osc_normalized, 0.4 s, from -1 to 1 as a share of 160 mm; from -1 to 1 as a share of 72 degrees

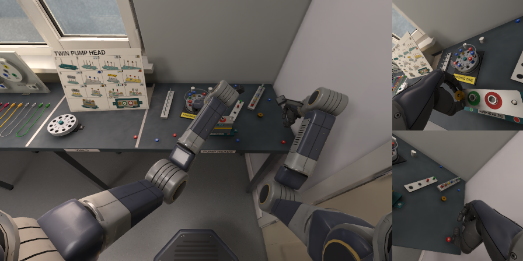R 550 -363 128, -1 1 -100, 97 -24 -1, 5, tips 17 32 107, 18 62 108, 6 43 74, -9 40 66, -21 39 59. L 603 -40 100, -1 -1 -100, -85 -53 2, 24, tips 15 -27 125, 24 -66 126, 6 -66 125, -10 -40 62, -22 -40 56. Base. Head 0 52. Camera 109 -1 635, 61 0 -79, 0 -100 0

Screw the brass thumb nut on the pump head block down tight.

[0.002, -0.002, -0.002, 0.000, 0.000, 0.000, 0.90, 0.000, 0.000, 0.000, 0.000, 0.000, 0.000, 0.000, 0.000, 0.000, 0.000, 0.000, 0.000, 0.000, 0.000, 0.000, 0.002, 0.002, 0.004, 0.007, -0.005, 0.378, 0.64, -0.003, -0.033, 0.001, -0.007, 0.040, -0.001, 0.006, 0.034, -0.002, 0.000, 0.000, 0.020, 0.005, 0.007, 0.020, 0.000, 0.000, 0.000, 0.000, 0.000]
